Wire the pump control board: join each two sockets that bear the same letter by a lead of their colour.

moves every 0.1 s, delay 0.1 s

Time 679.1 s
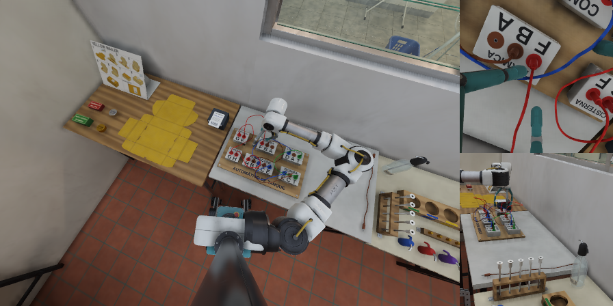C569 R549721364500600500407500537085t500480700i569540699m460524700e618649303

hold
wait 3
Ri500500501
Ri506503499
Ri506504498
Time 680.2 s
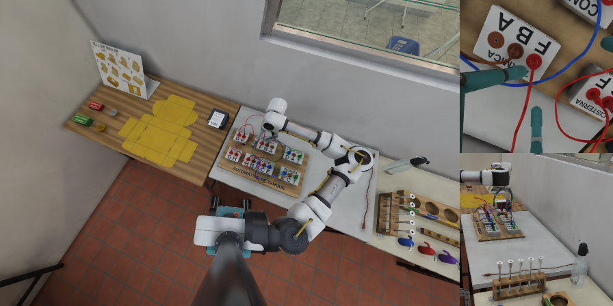C569 R549721364500600500407500537091t500480700i577545698m460524700e618649303

Ri503501500
Ri503502500
Ri503502500
Ri503502499
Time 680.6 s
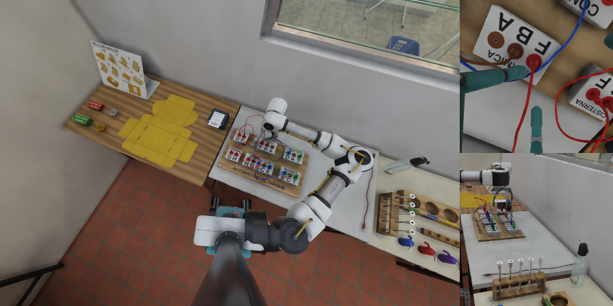C569 R549721364500600500407500537095t500480700i582547698m460524700e618649303

Ri504502499
hold
Ri503502500
Rt500495500i492496503m506497500
Ri492496503m505497501
Rt500495500i492496503m505497501
Rt500495500i492495502m504497500
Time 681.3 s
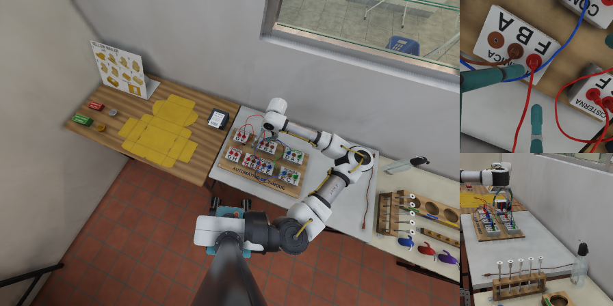C569 R549721364500600500407500537092t500476700i580546699m464521700e618649303

Rt500495500i492495502m505497500
Rt500495500i492495502m505497500
Rt500494500i492495502m505497500
Rt500494500i492495502m505497500
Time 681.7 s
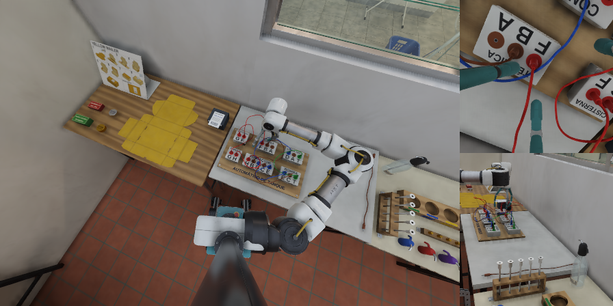C569 R549721364500600500407500537085t500470700i571541702m469518700e618649303

Rt500494500i492495502m505497500
Rt500494500i492496501m505497500
Ri492496501m505497500
Ri492496501m505497500
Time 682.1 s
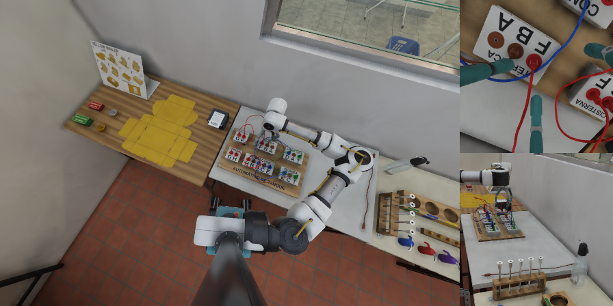C569 R549721364500600500407500537078t500462700i560535704m475514700e618649303

Ri492495501m505497500
Ri492495501m505497500
R499497499i492495501m505497500
R499493499i492495500m505497499e501504498
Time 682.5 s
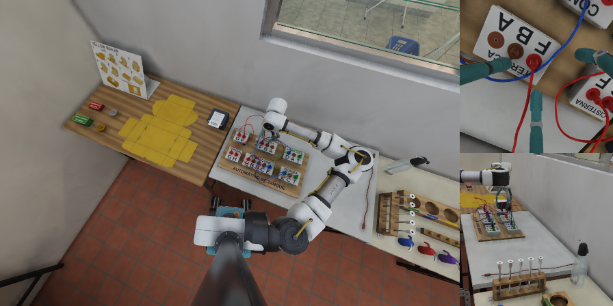C569 R549721364500600500407500537066t500460700i550529705m482511700e618649303

R499485499501500500500i492495500e500505498
R499476499i492495500e499505497
R498468498i492496500e497502497
R498467498i492496499e496496497
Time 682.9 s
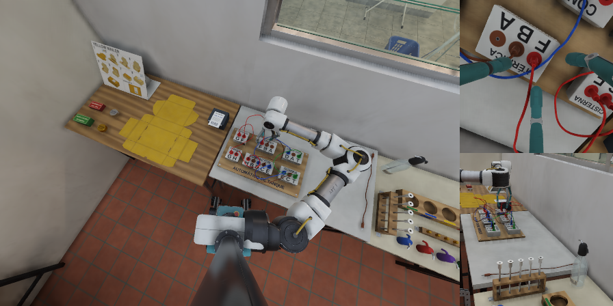C569 R549719365500600501407500537055t500460700i540523706m486508699e618652304

R499467499i492496499e495491498
R499470499i492495499e496489498
R499474499i492495499e496490498
R499475499i492495499e496489498
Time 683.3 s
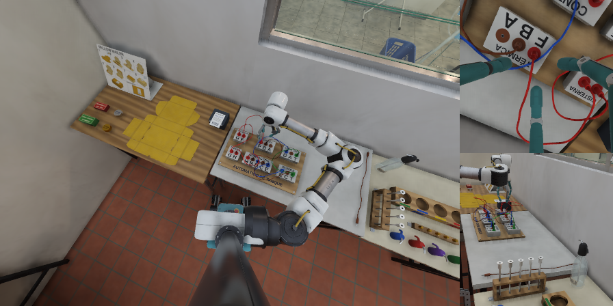C568 R549718371500600501407499537047t500460700i530517705m487508699e616659309

R499473499i492496499e496489498
R499473499i493496498e496490498
R499477499e495493498
R499484499i496498498e495499498
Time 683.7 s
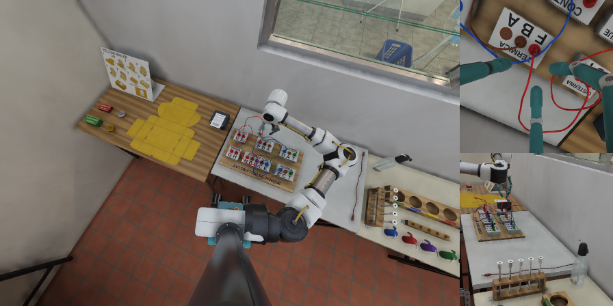C568 R549718374500600501407499537039t500460700i520512703m487508699e615663312

Ri497498498e496504499
R499497499i497498498
Ri497498499
Ri498499499
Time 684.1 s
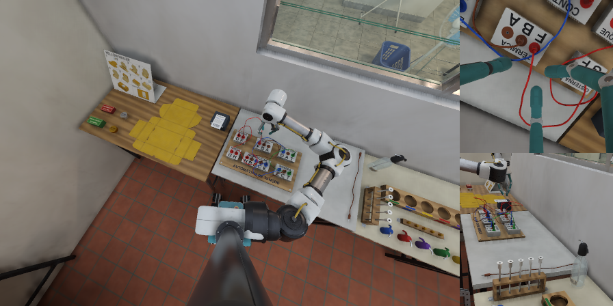C568 R549721376500600501407500537036t500460700i515509700m487508699e614669314

hold
hold
R499485499e502487501
R501472497500501499500e506469500
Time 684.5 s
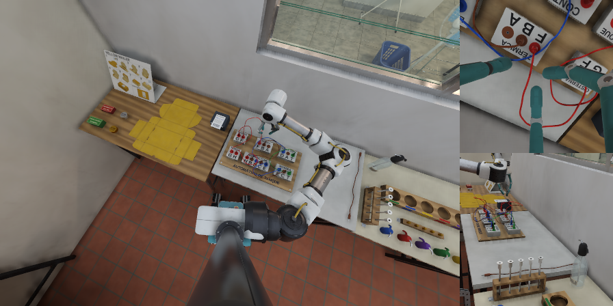C568 R550721376500600501407499537034t500460700i513508699m487508699e614669314

R508459491500504499500e513458493
R518455481500507500500e522454481
R532466470499510500500e531468467
R543482460499513500500e537482454
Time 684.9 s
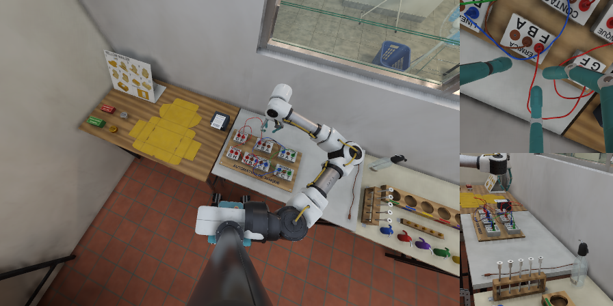C569 R554709373501600501409500542034t500460700i513508699m487508699e618657312

R550496455499515500500
R552502453499517500500
R552506451499517500500
R552507452499517499500
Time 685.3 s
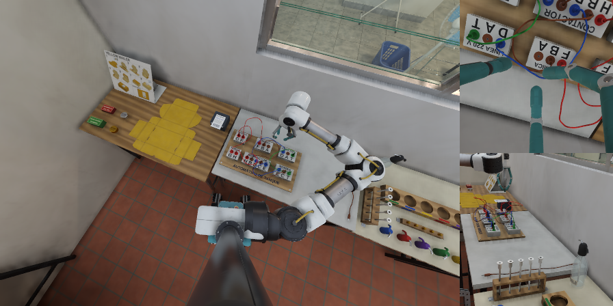C568 R570708359500600500417500557034t500460700i513508699m487508699e630653296

R552507452499517499500
R552507452499517499500
R552507452499516499500
R552508452499516499500
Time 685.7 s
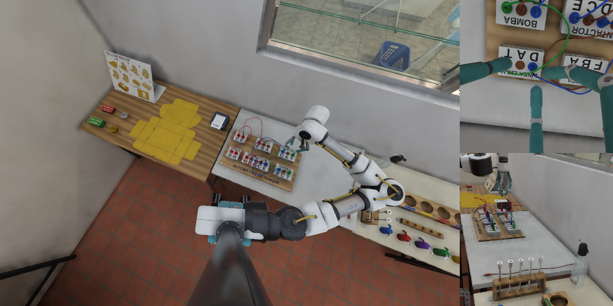C568 R587711344501600500430501571034t500460700i513508699m487508699e639653274

R553508452499516499500
R553507452500517499500
R553507452500517499500e500494425
R552507452500517500500
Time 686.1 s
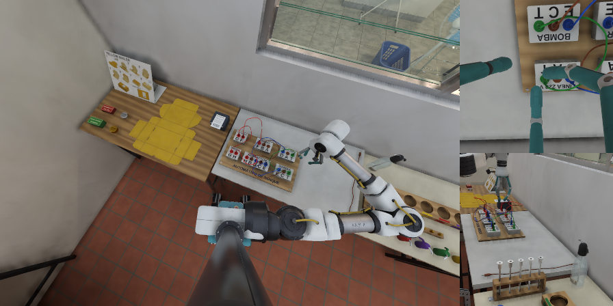C568 R605714329501600499444501583034t500460700i513508699m487508699e643652250

R552507452499517500500
R552507453499517500500
R552507452499517499500
R553507452499516499500e483491443
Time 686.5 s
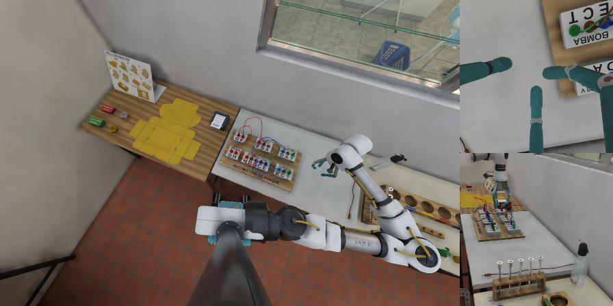C568 R623716314501600498462502592034t500460700i513508699m487508699e641648227

R553507452499516499500e482493449
R553507452500516499500e481495454
R552508452500517499500e481495459
R552507452499517499500e482495464
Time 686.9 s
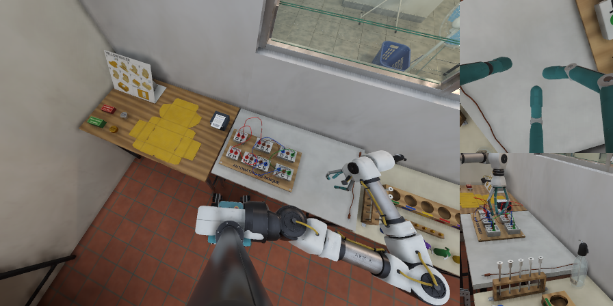C568 R641720299501600498479502598034t500460700i513508699m487508699e635646210

R552507453499517499500e484495471
R553508453499517500500e485495474
R553509453500517500500e487497479
R552512453500516500500e490499484
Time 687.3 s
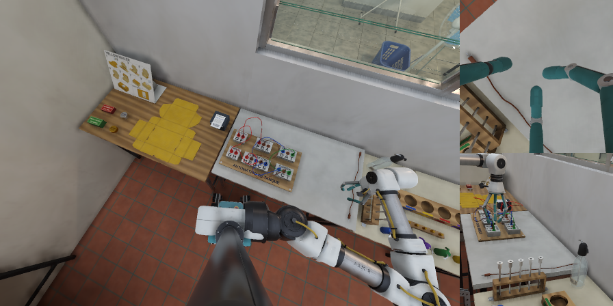C568 R659723283500600497499503600034t500460700i513508699m487508699e630644199

R551517454499516499500e493500489
R549523456499516499500e497502495
R546531458499517499500e499504498
R542538462499517499500e503505504
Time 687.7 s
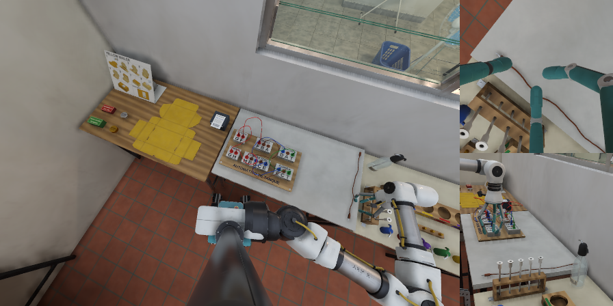C568 R676729269499600497517504598034t500460700i513508699m487508699e626644194

R536547467499516499500e506509508
R529555474499515499500e510511514
R519560483500513499500e512513517
R511561489500509499500e513516519
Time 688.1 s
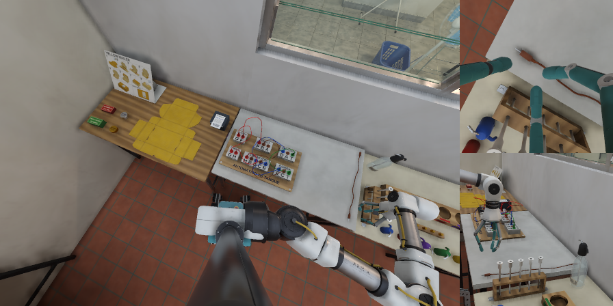C568 R688746258498600496535504594034t500460700i513508699m487508699e627645195

R505554494500505499500
R501544498
R500528499500501499500
hold
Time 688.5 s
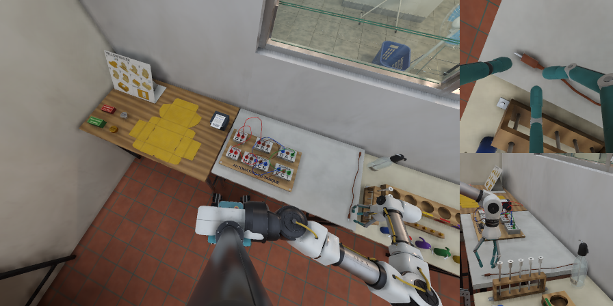C568 R690764256498600496541504591034t500460700i513508699m487508699e630649200

hold
R498499500
hold
hold
hold
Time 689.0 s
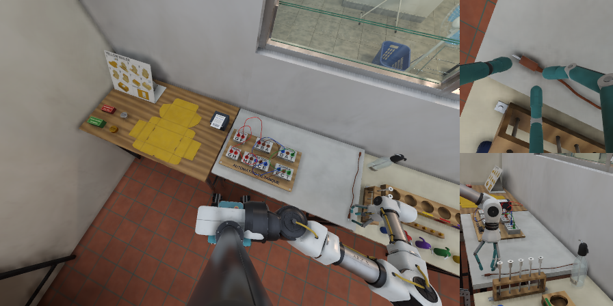C568 R690766256499600496541504591034t500460700i513508699m487508699e631650201

hold
R498498501
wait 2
R498503501
R498507501
R498512501
R498514501
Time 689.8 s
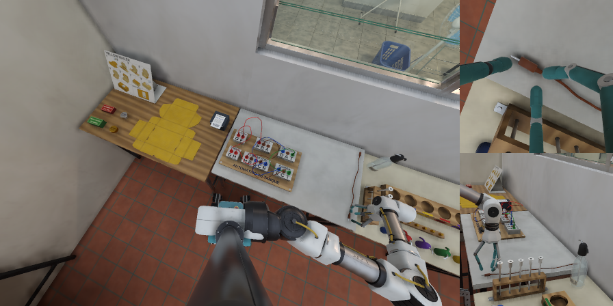C568 R690767256499600496541504591034t500460700i513508699m487508699e631650201

R498514501
R498512501
R499510500
R499507500
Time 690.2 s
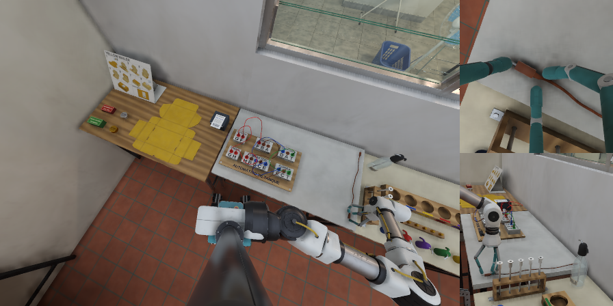C568 R689772257498600496541504591034t500460700i513508699m487508699e632651204

hold
hold
R498499500
hold
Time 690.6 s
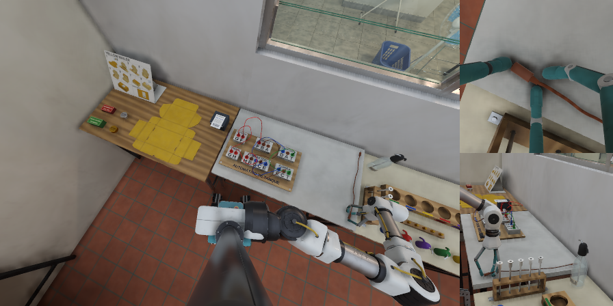C568 R690774257498600496541504591035t500460700i513508699m487508699e633651205

Rt500501499
hold
hold
Rt500501500
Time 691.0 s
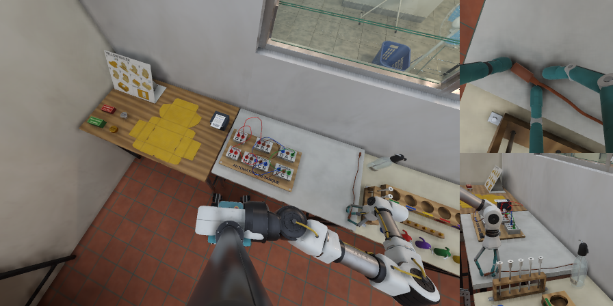C568 R689774257499600496541504591034t500460699i513508699m487508699e633651205

Rt500501501
hold
Rt500501501
Rt500501501
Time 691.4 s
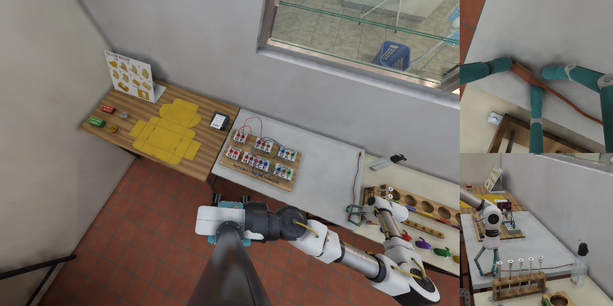C568 R689774257499600496541504591034t500460700i513508699m487508699e633651205

Rt500500501i497498501m503498501
Rt500500499
Rt500499499i497498501m503498501
Rt500498499i495497500m505497500
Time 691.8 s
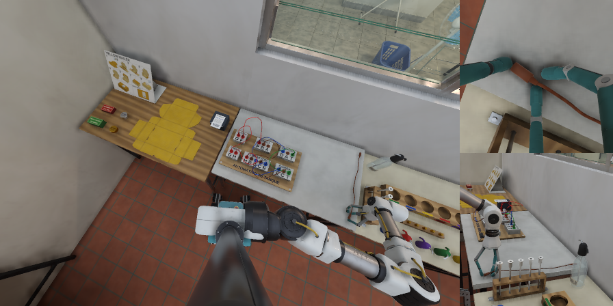C568 R689774257499600496541504591031t500460700i511507700m489506700e633651205

Rt500498499i495497499m505497499
Rt500499499
Rt500501499
Rt500501501
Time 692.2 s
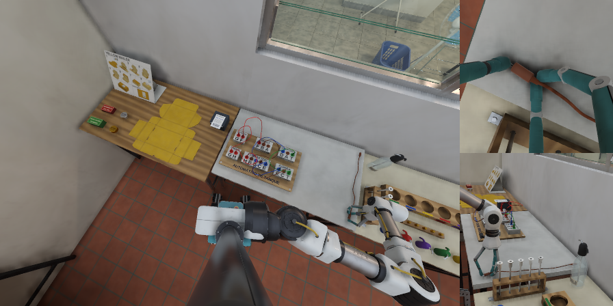C568 R689774257499600496541504591024t500458699i506503700m494503700e633651205

Rt500501501
hold
Rt500502501
hold
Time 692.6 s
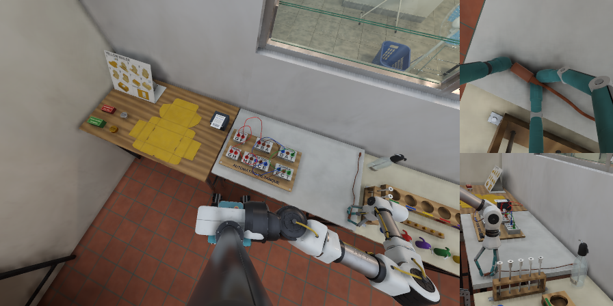C568 R689774257499600496541504591024t500459699i506503700m494503700e633651205

hold
Rt500502500
Rt500501499
Rt500499499
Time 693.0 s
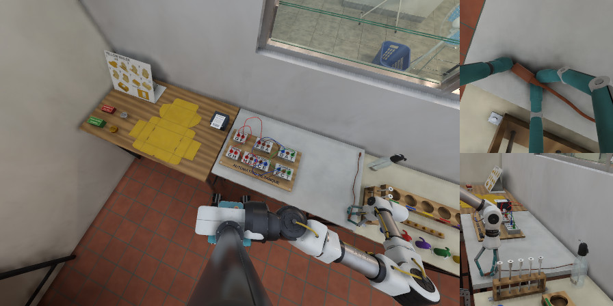C568 R689774257499600496541504591022t500461700i506503700m494503700e633651205

Rt500498499
Rt500498499
Rt500499500
hold
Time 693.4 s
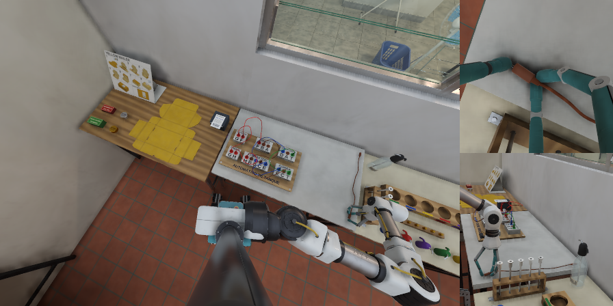C568 R689774257499600496541504591023t500460699i506503700m494503700e633651205

Rt500501501
hold
R499498501496500502500
R500498503489500505500
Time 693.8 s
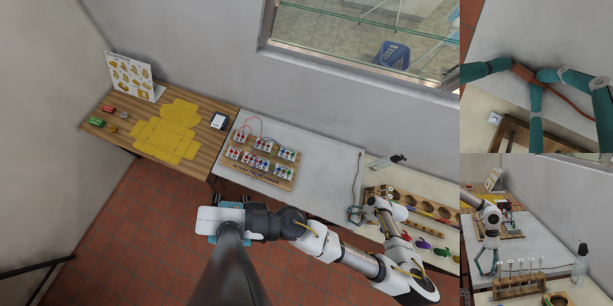C568 R689774257499600496541504591023t500460700i506503700m494503700e633651205

R501498505482500508500
R501497507478500509500
R501497507477500510500
R500497506477500510500
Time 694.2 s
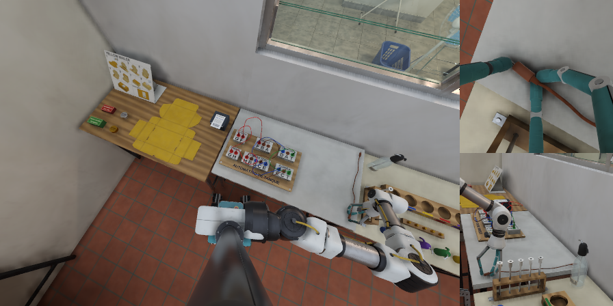C568 R690774256492598480540521589023t500460700i506503700m494503700e638652217

R500498505477500510500
R501498506477500510500
R500498506477500510500
R500498506477500510500
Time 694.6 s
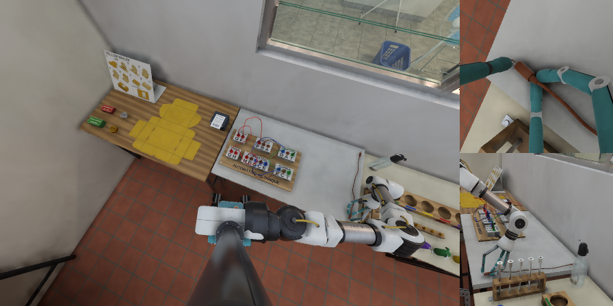C568 R690774256481588456536548580023t500460700i506503700m494503700e642657240

R498498505482500508500
hold
R495498500
hold
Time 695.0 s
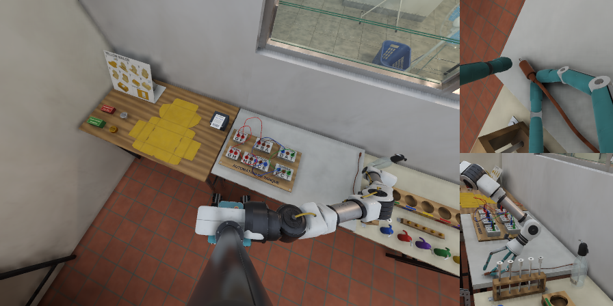C568 R690773256473574439531567568023t500460700i506503700m494503700e639667265

hold
R496496498
hold
hold
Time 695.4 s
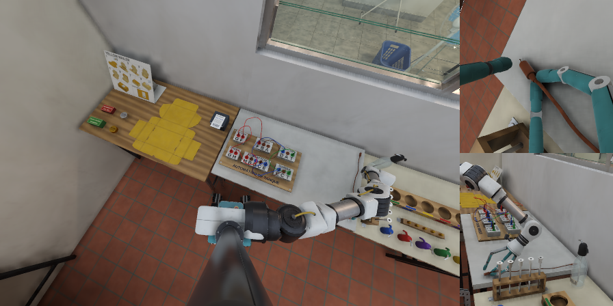C568 R690774257472573438530568567023t500460700i506503700m494503700e639668267

hold
hold
Rt500506500
Rt500503501
